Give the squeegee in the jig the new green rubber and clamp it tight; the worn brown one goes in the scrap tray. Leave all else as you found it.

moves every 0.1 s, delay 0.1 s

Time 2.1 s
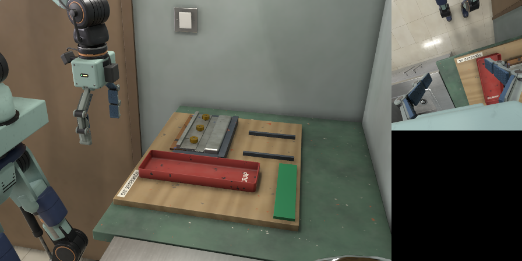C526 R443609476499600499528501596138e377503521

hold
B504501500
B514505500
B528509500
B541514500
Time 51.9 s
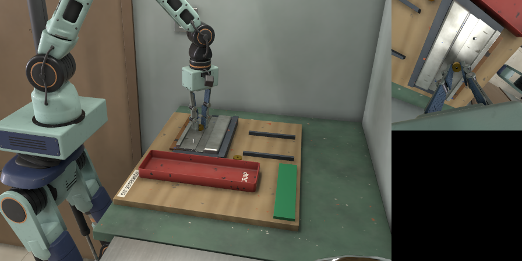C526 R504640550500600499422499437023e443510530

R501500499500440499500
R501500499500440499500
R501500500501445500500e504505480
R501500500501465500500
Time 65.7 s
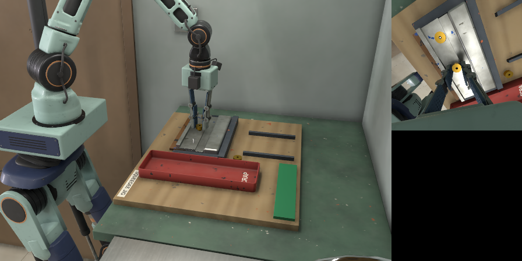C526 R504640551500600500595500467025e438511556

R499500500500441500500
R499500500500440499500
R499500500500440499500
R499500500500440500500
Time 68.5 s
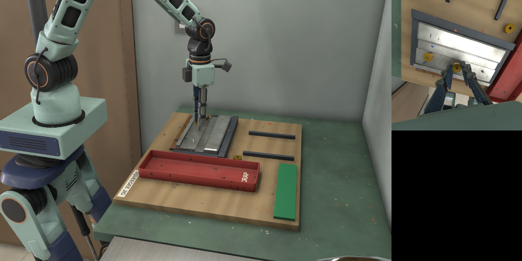C526 R504636550500600500531500405025e443512518

hold
hold
R492500503500519500500
R483500507500538500500
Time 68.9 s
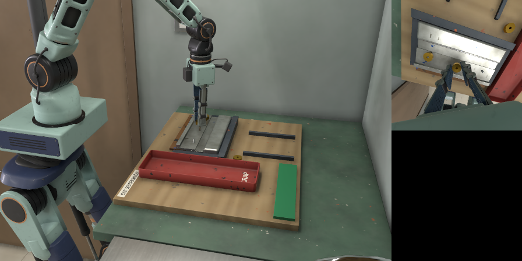C526 R504636551500600500528500404025e443512517

R477499509500548500500
R476499509500552500500
R476500509500553501500
R475500509500554501500
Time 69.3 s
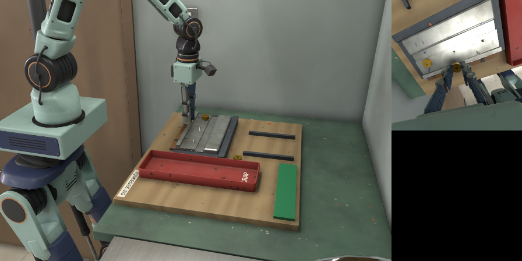C526 R494636554500600500456500410025e436507525

R476500509499553501500
R475500509500554501500
R477502509500554501500
R480504508500554501500
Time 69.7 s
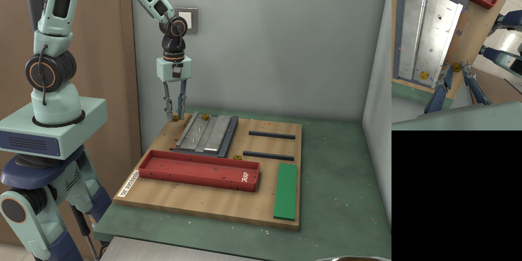C526 R483636559500600500405500470025e428504532

R485509506500554501500
R490515504500554501500
R495521502500553501500
R498523500500549500500
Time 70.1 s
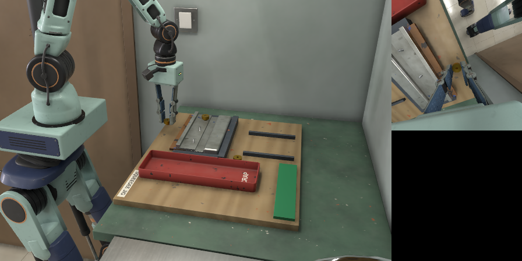C526 R477641561500600500413500549025e426503535

R500518500500533500500
R500512500500517500500
R500506499
R500502500
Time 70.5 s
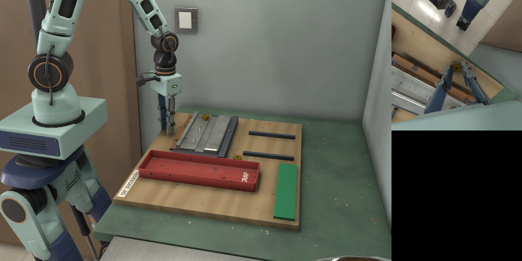C526 R477648561500600500441500580025e433506538

hold
R500500500500500500500
R500500500500501500510
R500500500500500500509
hold
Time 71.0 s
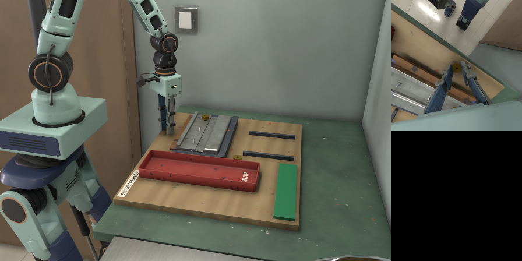C526 R477648561500600500441500581025e433506538

R500500500500500500500
R500499500500504500500
R500491500500520500500
R500482500500538500500
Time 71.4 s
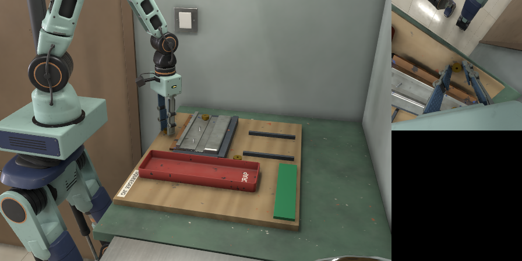C526 R477648561500600500443500582034e433506538

R502479501500549500500
R504480502500554500500
R509483503500555501500
R513487504500556501500
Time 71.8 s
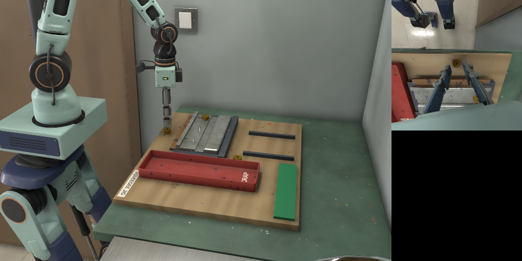C526 R478640562501600500507500600034e425503539

R517493506500555501500
R520497507500555500500
R523499508500556500500
R523500508500556500500
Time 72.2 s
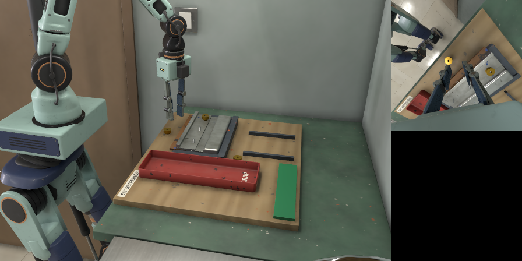C526 R485636564500600500579500561034e427504542

R524500508500556500500
R524500508500555500500
R524500508500555500500
R525500509500556500500
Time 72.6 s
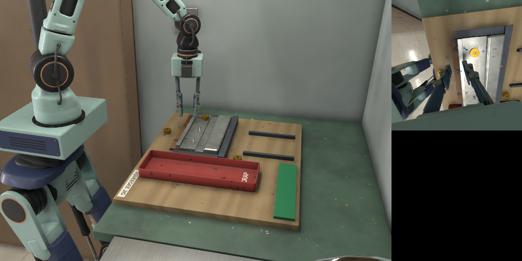C526 R496636567500600500598500482034e434507548

R524500508500554500500
R522501507500552499500
R516504505500546499500e507509519
R509508503500537500500e502510528
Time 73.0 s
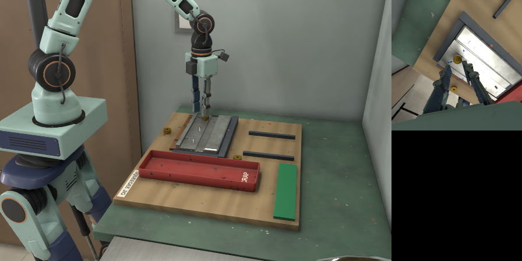C526 R506636570500600500554500416034e439511555

R504511501500531500500e495514542
R502511501500526499500e490518549
R501506501500515499500e492513533
hold
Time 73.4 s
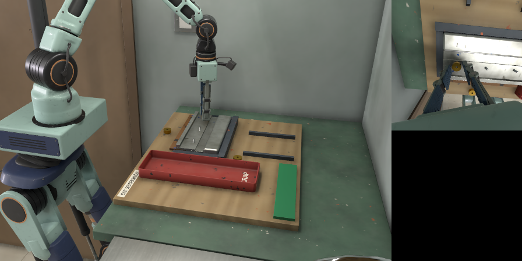C526 R508640571500600500507500400034e438517572

R501499498500501500500
hold
R500500500
hold
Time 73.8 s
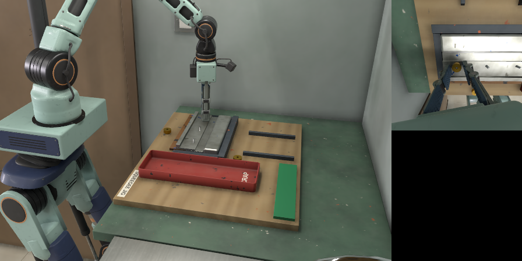C526 R509640571500600500502500400034e438519574

hold
R500500500499500500481
hold
hold
hold
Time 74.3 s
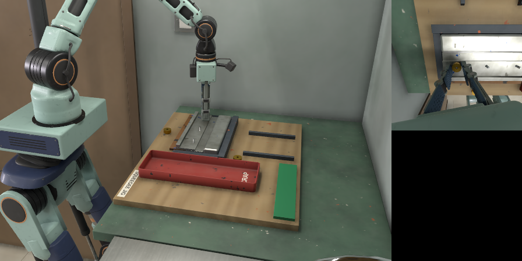C526 R509640571500600500502500400025e437519575

hold
hold
R500500500500486500500e499501501
R500500500500463500500
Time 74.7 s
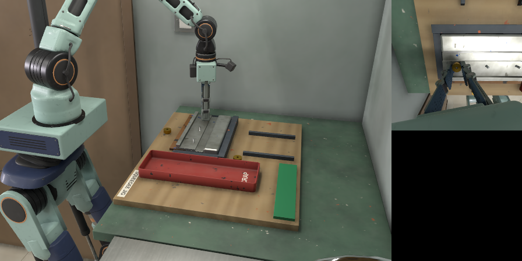C526 R509640571500600500503500400024e437519575

R500500500500447500500e503495488
R500500500500441500500
R500500500500441500500
R500500500501441500500
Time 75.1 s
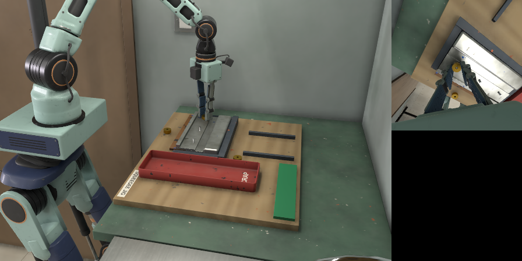C526 R509640571500600499567499426023e439517571

R500500500500441500500
R500500500500440500500
R499500500500441500500
R499500500501440500500
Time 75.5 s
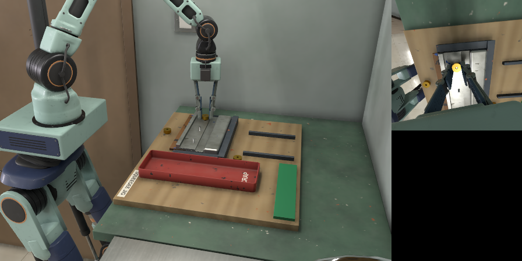C526 R509640571500600499600500505023e441515563

R499500500501440500500
R499500500500440500500
R499500500500441500500
R499500500500440500500
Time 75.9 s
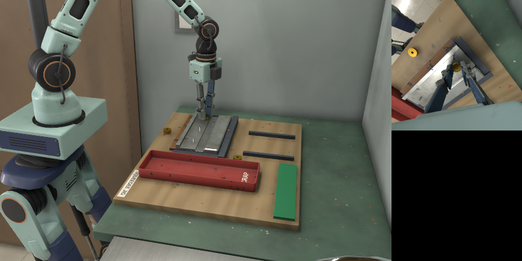C526 R509640571500600500558500581023e443514556

R499500500500440500500
R499500500500440500500
R499500500500440500500
R499500500500441500500
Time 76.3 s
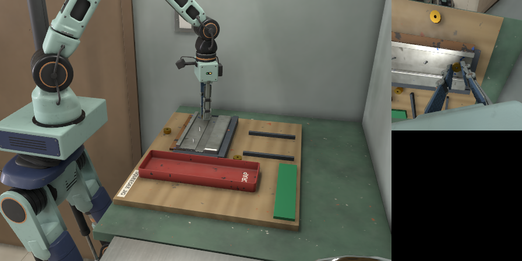C526 R509640571500600500472500596023e445513549

R499500499500441500500
R499500499500441500500
R499500499500440500500
R499500499500440500500
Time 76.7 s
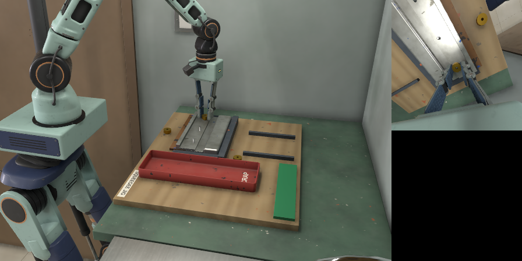C526 R509640571500600500408500538023e448514543

R499500499500441500500
R499500499500441500500
R499500499500440500500
R499500499501441500500
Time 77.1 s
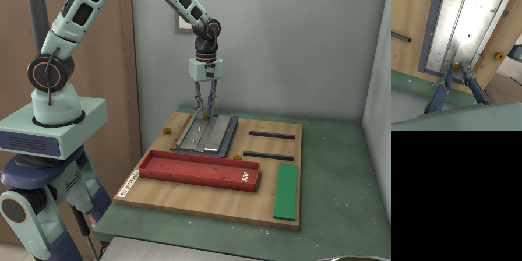C526 R509640571500600499413500451023e450515537

R499500499501441500500
R500500500501440500500e506504486
R499500500501440499500
R499500500501441499500
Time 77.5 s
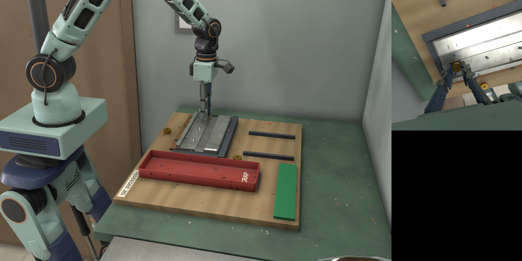C526 R509640571500600499484499401023e453517530

R500500500501454500500
R500500500500478500500
hold
hold
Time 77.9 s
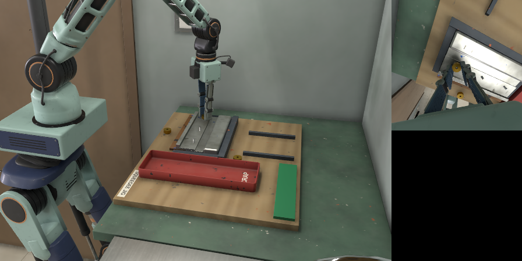C526 R509640571500600500546499411023e455519525

R500500500500500500511
hold
hold
hold
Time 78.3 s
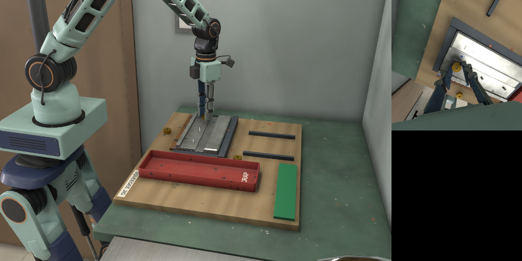C526 R509640571500600500547499412034e455519525

R500500500500505500500
R500500500500525500500
R500500500500547501500
R499500500500557501500
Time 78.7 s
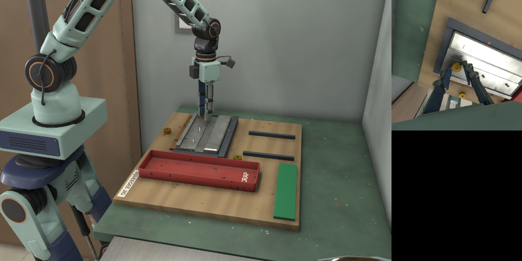C526 R509640571501600500531499405034e455518526

R500500500500560500500
R500500500500559500500
R500500500500560500500
R501500500500559500500
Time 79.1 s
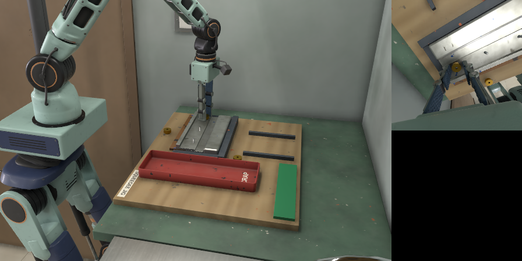C526 R509640571500600500447500415034e452516533

R500500500500559501500
R500500500500559501500
R500500500499559501500
R500500500499559501500
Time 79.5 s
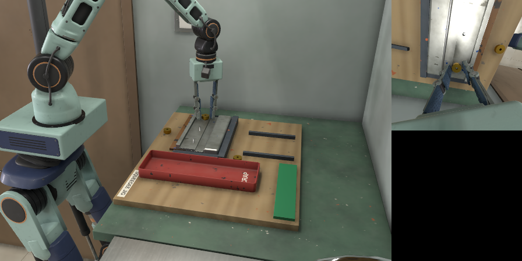C526 R509640571500600501401500489034e449514539

R500500500500559500500
R500500500500559500500
R500500500500559500500
R500500501500559500500
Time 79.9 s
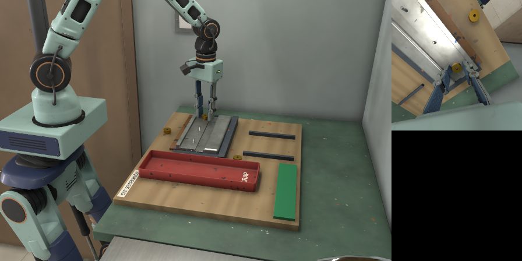C526 R509640571500600500429500571034e447513545

R500500500500559501500
R500500500500559501500
R500500500500559500500
R500500500500559500500
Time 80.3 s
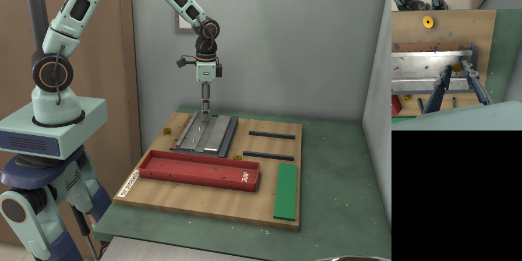C526 R509640571500600500511500599034e445513551

R500500500500560500500e494502518
R500500500500560501500
R500500500500559501500
R500500499500559500500
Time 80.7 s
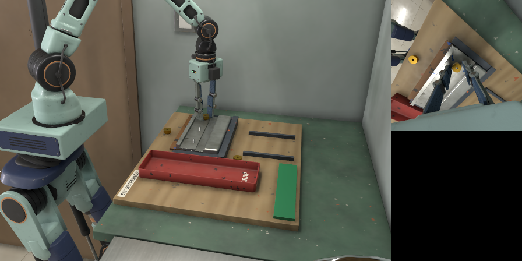C526 R509640571500600500584500554034e442514558

R500500500500559500500
R499500501500560500500
R500500500500559501500
R500500500500559501500
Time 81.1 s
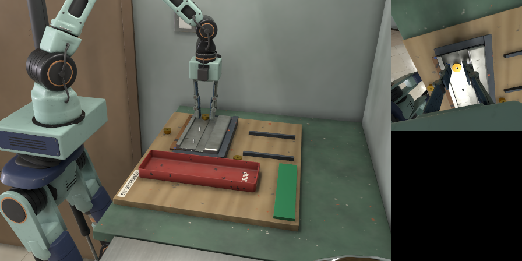C526 R509640571500600500594500467034e440515565

R500500500500555500500
R500500500500535500500
hold
hold
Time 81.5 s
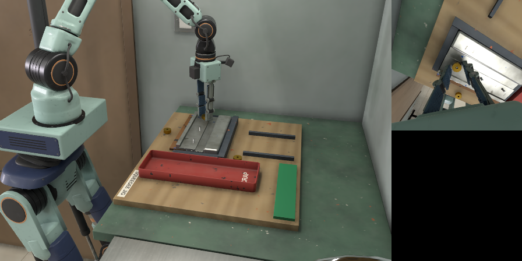C526 R508640571500600500547500412034e438517570

hold
hold
hold
R500500500500500500481
hold
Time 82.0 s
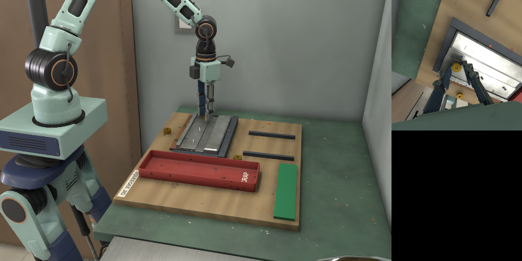C526 R509640571500600500547500411034e438517571

hold
hold
hold
hold
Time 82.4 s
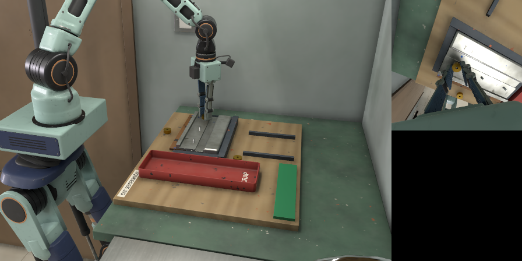C526 R509640571500600500546500411023e438517571

R500500500499487500500
R500500500499463500500
R500500500500446500500
R500500500500441500500
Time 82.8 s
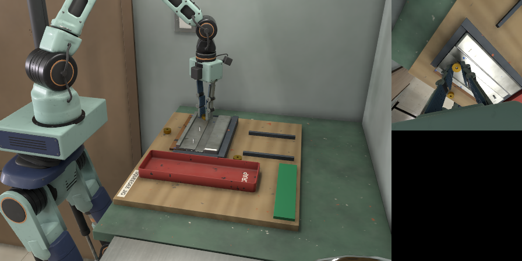C526 R509640571500600500575500434023e439517569

R500500500500440500500
R500500500500441500500
R499500500500442500500
R499500500501441500500
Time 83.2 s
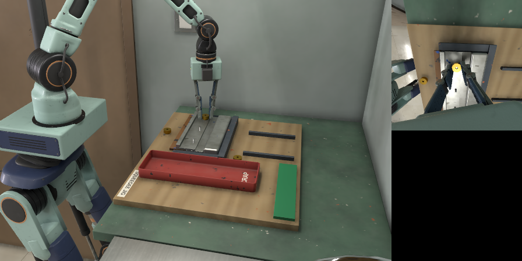C526 R509640571500600499599500517023e442515561

R499500500501440500500
R499500500500440500500
R499500500500440500500
R499500500500441500500e504499489
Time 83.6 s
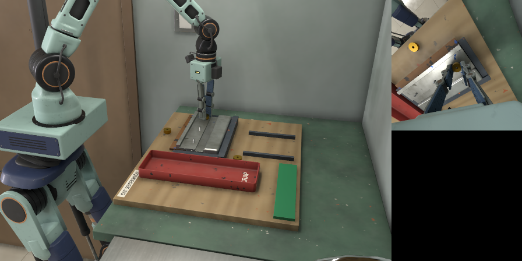C526 R509640571500600499547501588023e444514555

R499500500500441500500
R499500500500440500500
R499500500500441500500
R499500500500441500500
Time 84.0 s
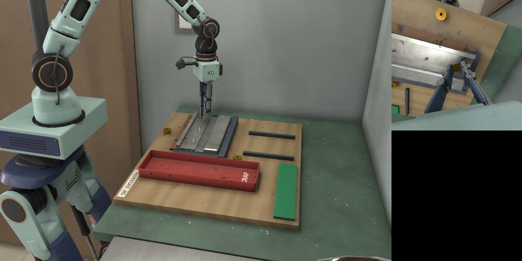C526 R509640571500600499461501592023e446513549

R499500499500441500500
R499500499500440500500
R500500499500441500500
R500500499500441500500
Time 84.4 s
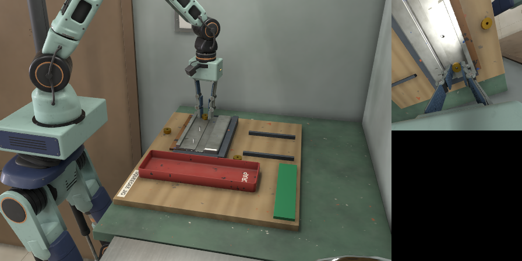C526 R509640571500600500404500528023e448514543

R500500499500440500500
R500500499500441500500e505502488
R500500499500441500500
R500500499501440500500
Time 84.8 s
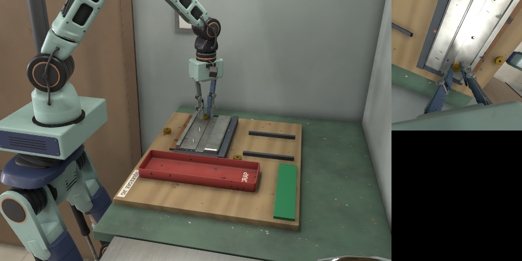C526 R509640571500600499419500442023e450515537

R500500499501441500500
R500500500500442500500
R500500500500440499500
R500500500501440499500
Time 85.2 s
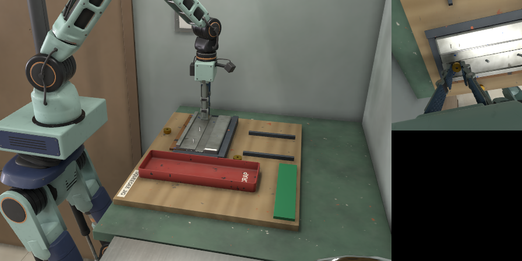C526 R509640571500600499494499400023e453517530

R500500500501454500500
R500500500501478500500
hold
hold
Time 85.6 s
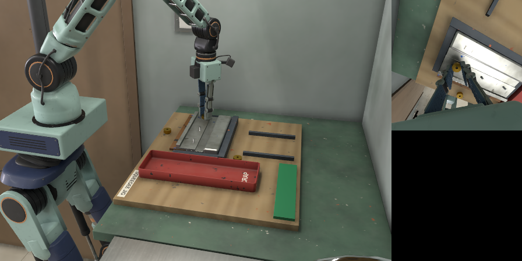C526 R509640571500600500547499412023e456519524

R500500500500500500511
hold
hold
hold
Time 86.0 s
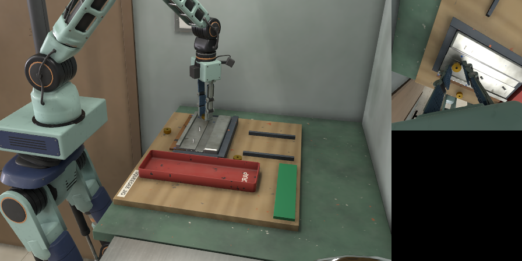C526 R509640571501600499547499412034e456519524

R500500500500505500500
R500500500500525501500
R500500500500547501500
R500500500500558500500
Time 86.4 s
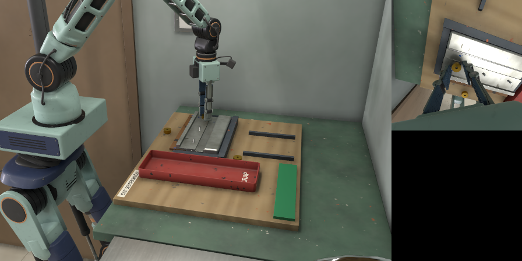C526 R509640571500600500522500402034e455518525

R499500500500559500500
R500500500500560500500
R500500500500559500500
R500500500499559500500
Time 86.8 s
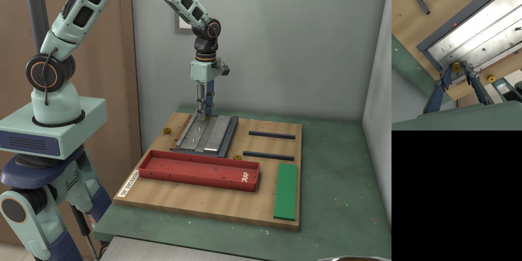C526 R509640571500600500438500422034e452516532

R500500500500559501500
R501500501500559501500
R500500500500559500500e492497518
R499500500499559500500
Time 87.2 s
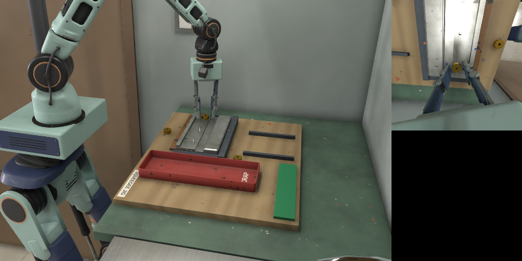C526 R509640571500600500400500500034e450514539

R499499500500559500500
R501500500500560500500
R500500500500559501500
R500500500500559501500
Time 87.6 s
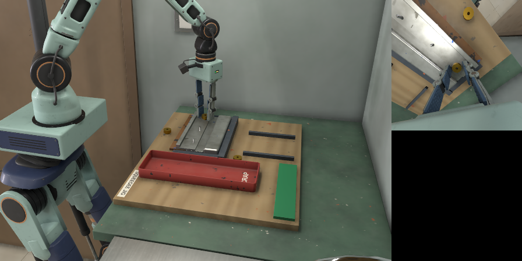C526 R509640571500600500437500578034e446513546

R500500500500560500500
R500500500500559500500
R500500500500559500500
R500500500500559500500
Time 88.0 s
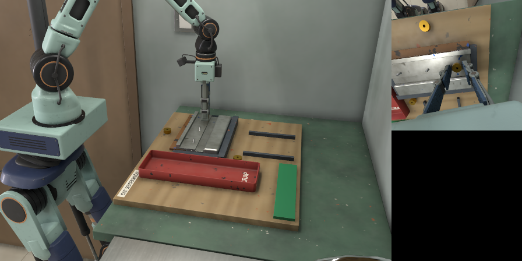C526 R509640571500600500521500598034e444513552

R500500500500560500500
R500500500500560501500
R500500500500559501500
R500501500500559500500
